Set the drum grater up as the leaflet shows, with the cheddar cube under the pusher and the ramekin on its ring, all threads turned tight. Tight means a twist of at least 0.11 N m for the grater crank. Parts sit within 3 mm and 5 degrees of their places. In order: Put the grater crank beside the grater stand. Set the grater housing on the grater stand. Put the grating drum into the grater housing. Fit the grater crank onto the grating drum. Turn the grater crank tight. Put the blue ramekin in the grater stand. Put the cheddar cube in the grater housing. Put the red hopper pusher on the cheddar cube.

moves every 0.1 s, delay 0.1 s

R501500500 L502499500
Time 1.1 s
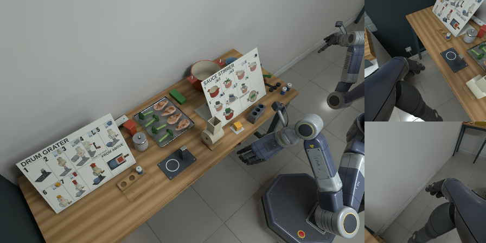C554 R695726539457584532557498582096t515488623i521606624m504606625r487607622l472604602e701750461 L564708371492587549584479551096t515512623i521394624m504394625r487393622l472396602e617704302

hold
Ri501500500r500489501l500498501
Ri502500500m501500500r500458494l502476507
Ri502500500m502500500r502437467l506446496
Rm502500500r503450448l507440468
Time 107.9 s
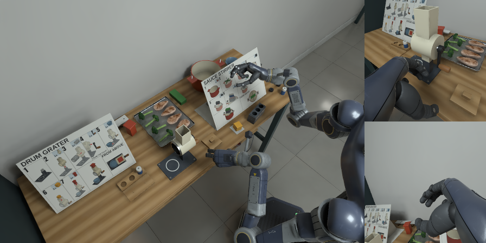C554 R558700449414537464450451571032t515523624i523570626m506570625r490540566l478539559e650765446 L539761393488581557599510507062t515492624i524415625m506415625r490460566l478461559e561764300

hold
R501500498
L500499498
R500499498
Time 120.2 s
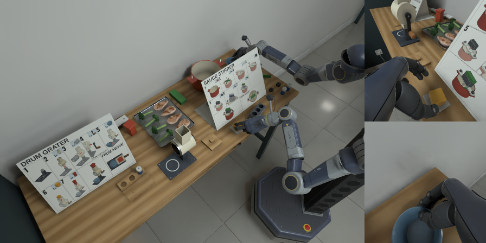C554 R584785584434575498523523595000t515540624i524551625m507552624r490540563l479540556e669748504 L577770441474581553590500544062t515492624i524415625m506415625r490460566l478461559e618755351

Rr500500497l500500498
L500501499
Rr500501497l500500498 L499508503
L498516506t500495500i500504500m500504500e498499504
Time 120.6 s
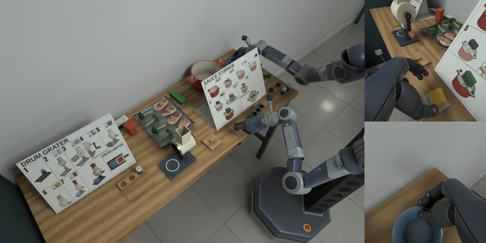C554 R584784584434575498523523595000t516540624i527551626m507552624r490540559l479540554e669748504 L577771441474581553590500544062t515492624i524415625m506415625r490460566l478461559e618755351

L497519508500500499500t500494500i500505500m500505500e498498505
Rt503528486i492486493r500501498l500501499 L497517508i500505500m500505500
L497515507t500496500i500502500m500501500
L497514506t499499500i500501500m500501500
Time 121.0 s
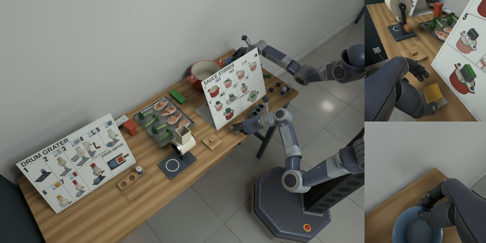C554 R584785584434575498523523595000t515540624i522552626m507552624r490541557l479541552e669748504 L575779445475581553590499544052t516486624i524420625m506420625r490460566l478461559e618754353

Rt505527487i500483493r499501499l500501499 L498513506t500497500i500502500m500502500
L498511505t500501500i500501500m500501500
R501499499 L499506503t500501500
hold
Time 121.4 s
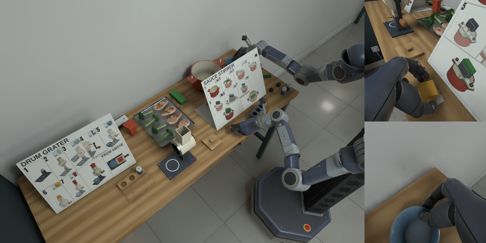C554 R584784584434575498523522595000t514540624i516552626m506551624r490542556l478542551e669748504 L574784448475581553590499544049t515485624i524421625m506421625r490460566l478461559e618755355

hold
Lt500496500i500504500m500504500
Rt504528487i502483492m499492496r500501500 Lt500495500i500505500m500505500
Li500505500
Lt500496500i500505500m500505500
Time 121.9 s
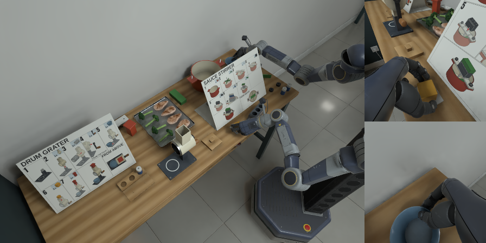C554 R584785584434575498523522595000t515540624i520552626m506552624r490542556l478542551e669748504 L574784448475581553590499544044t515483624i524424625m506424625r490460566l478461559e618755355

Rt501528487i495488495 Lt500496500i500505500m500505500
L501500499t500496500i500505500
Lt500496500i500505500m500505500
Ri494486494m499490495 Lt500501500i500501500m500502500
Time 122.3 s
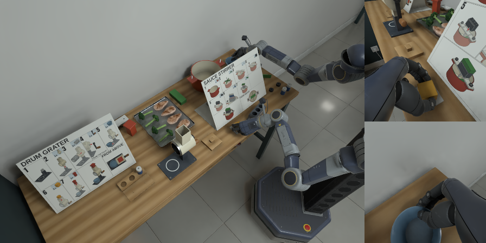C554 R584785584434575498523523595000t516540624i526552626m506552624r490543556l478542551e669748504 L574784448475581553590500544034t515479624i524430626m506429625r490460566l478461559e618755355

Lt500496499i499502499
Lt500491498i499504499m500502499r500499498l501499498
Ri496484493 Lt500489498i499505499m500503499r500500497
Lm500504498l501499497
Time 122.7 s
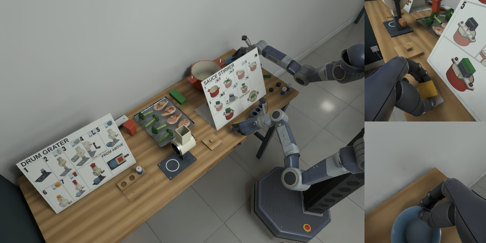C554 R584785584434575498523522595000t515540624i523552626m506552624r490543556l478542551e669748504 L574784448475581553590499544033t515478624i523431625m506431625r490460565l479461559e618755355

Li500506499r500500497
Lr500500497l501500498
Lt501490498m500504499l500500498
Li499505499r500500497l500500498
hold
R502492499 L500493497r500499497l500499498
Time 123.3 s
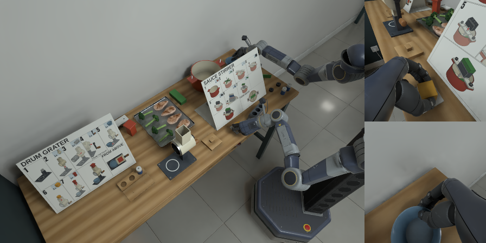C554 R584785584434575498523522595000t515540624i524552626m506552624r490543556l478542551e669748504 L574784448475581553590499544031t515477624i524431625m506431625r490460560l479460554e618755355

R503479499e504496506 L500481495500501500500
R509466498e508496507 L496474489499504498500e490493491
R519458496e512498504 L490474480497509496500r500499498l500499498
R526454495e514499503 L485478472496513495500
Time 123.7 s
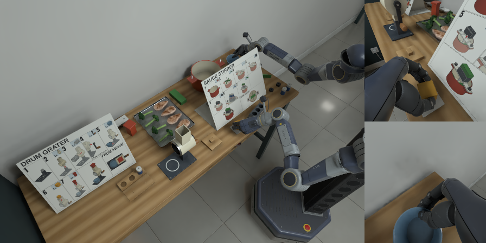C554 R586777584434575499523522595000t515540624i523551626m506553625r490543556l478542551e671747505 L573778446477582553591499541031t515477624i524431626m506431625r490459558l478459553e616754353

R529454494e514498504 L484483469496515494500
R530455494e514497505 L484485469497517495500r500498499
R531455494e513495506 L486484470499517496500
R530455493e511493508 L488483471502517498500
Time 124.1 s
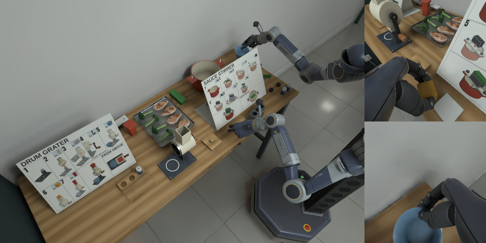C554 R598758582434575499523522595000t515540624i523551626m506553625r490543556l478542551e677747507 L567770434495586551598493521031t515477624i524431626m506431625r490458556l478458551e614750340

R528457493e510491509 L490482472504517500500
R524463493 L492482473505517501500
R519471494 L493482474506517502500
R512482496 L493482476506517503500
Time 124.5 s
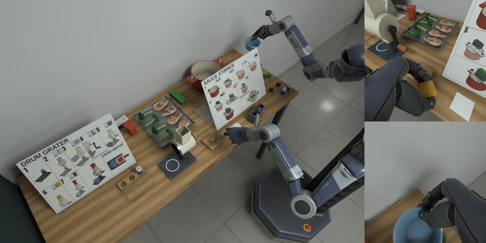C554 R609741579434575499523522595000t514540624i523551626m506553625r490543556l478542551e682744510 L563763422510583554600491495031t515477624i524431626m506431625r490457555l478458551e616748326

L494482477507516504500
R501497499 L495482479507515505500
L495482480507515506500
L495482481507515506500
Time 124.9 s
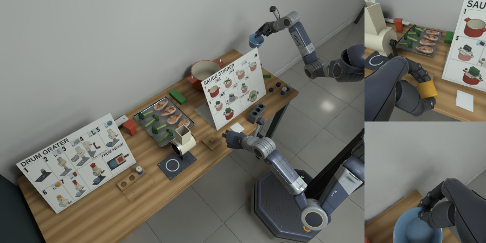C554 R612736579434575498523522595000t514540624i523551626m506553625r490543556l478542551e683743511 L560755412519579559596499471031t515477624i524431626m506431625r490457555l478458551e620746316

L495482481506515507500
L496481483506515508500
L496483486505513508500
L497486489504511508500
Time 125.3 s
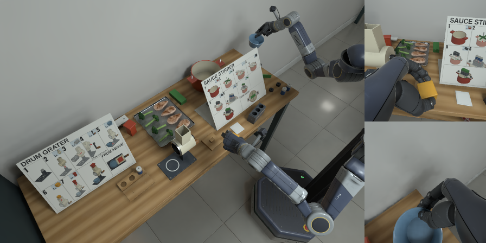C554 R612736579434575498523522595000t514540624i523551626m506553625r490543556l478542551e683743511 L557747405524575561586512451031t515477624i524431626m506431625r490457555l478458551e621743312

L498489492503508507500e497495498
L499492495502505504500
hold
L501499499501501500500
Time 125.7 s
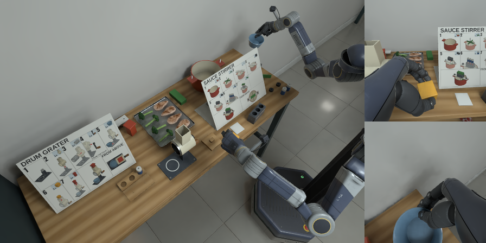C554 R612736579434575498523522595000t514540624i523551626m506553625r490543556l478542551e683743511 L556742402525575562578523441031t515477624i524431626m506431625r490457555l478458551e620742311

hold
hold
B502501500
B507506500
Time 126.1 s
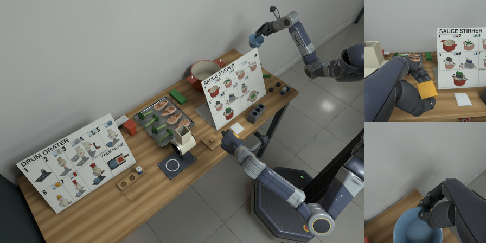C554 R612736579434575498523522595000t514540624i523551626m506553625r490543556l478542551e683743511 L556742402525574562577523441031t515477624i524431626m506431625r490457555l478458551e620742311

B514512501
B521518501
B529524502
B535529502
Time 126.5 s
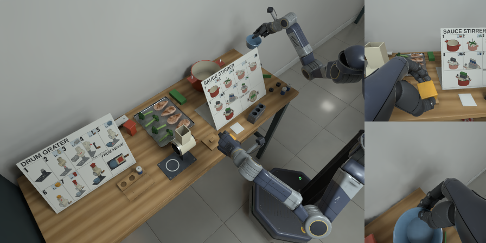C554 R606736575434575498523523595000t514540624i523551626m506553625r490543556l478542551e676743507 L550742398525574562577523441031t515477624i524431626m506431625r490457555l478458551e614742308

B540533502
B544537502
B548540502
B551542503
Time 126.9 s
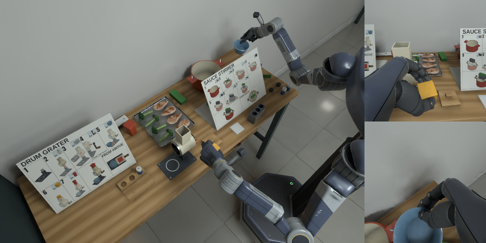C554 R585736564434575498522522595000t514540624i523551626m506553625r490543556l478542551e656743497 L530742386525574562578523442031t515477624i524431626m506431625r490457555l478458551e595742297

B553543503
B553544503
B552544503
B550542503
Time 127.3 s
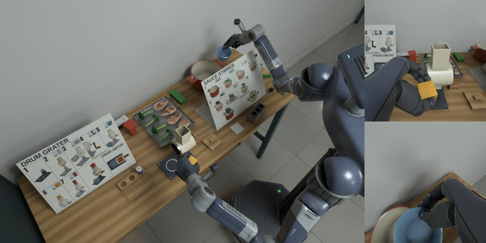C554 R557736549434575497522522595000t514540624i523551626m506553625r490543556l478542551e629743482 L504742371524574563578523442031t515477624i524431626m506431625r490457555l478458551e570742282

Rt504527487 B547539502
B544536502
B539532502
Lt502491499 B533528502
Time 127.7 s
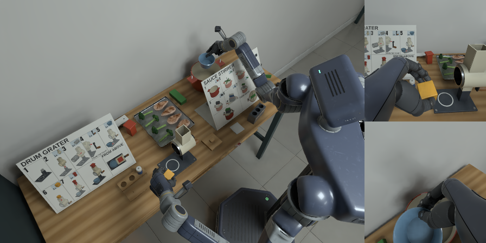C554 R533736534434575497521522595000t515540624i523551626m506553625r490543556l478542551e605743469 L480742356524574563579523443031t515477624i524431626m506431625r490457555l478458551e547742268

B527523501
B520517501
B513510501
B505504500
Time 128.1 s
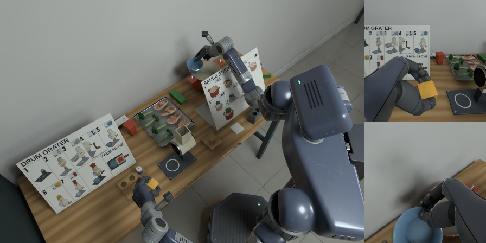C554 R518736526434575497521522595000t515540624i523551626m506553625r490543556l478542551e591743460 L466742347524574563579523443031t516478624i524431626m506431625r490457555l478458551e534742259

hold
hold
hold
hold
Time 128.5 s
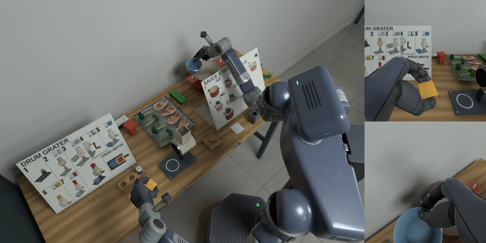C554 R517736526434575497520522595000t515540624i523551626m506553625r490543556l478542551e589743460 L466742347523574563579523443031t516478624i524431626m506431625r490457555l478458551e533742258

hold
hold
hold
hold
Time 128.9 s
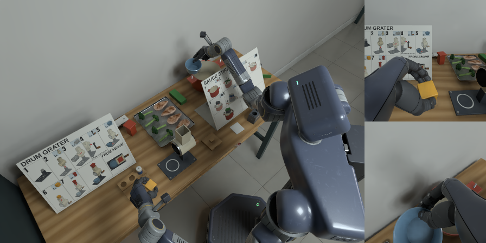C554 R516736525434575497520522595000t515540624i523551626m506553625r490543556l478542551e589743460 L465742347523574563579523443031t516478624i524431626m506431625r490457555l478458551e532742258

R489494498499497500500
R474489497499493500500
R462485496499490499500 Lt500490498i500505499m499504499
R457483494498489499500
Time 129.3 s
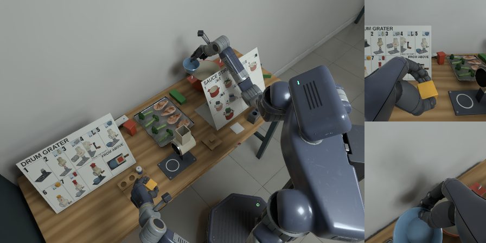C554 R511734525434575493516523596000t515540624i523551626m506553625r490543556l478542551e586740462 L466742347523574563579523443031t516478624i524431626m506431625r490457555l478458551e532742258

R454480490498489500500e473473514
R454480486498489500500e472473511
R455480482498489500500e471474507
R456481478499490500500
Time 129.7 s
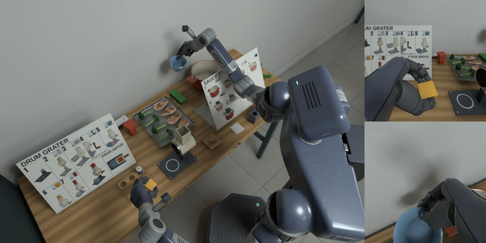C554 R491727521438576479499526597000t515540624i523551626m506553625r490543556l478542551e574729468 L465742347523574563579523443031t515478624i524431626m506431625r490457555l478458551e532742258

R458482474499490500500
R460483470498490500500
R463483467498490500500
R465485464498491500500
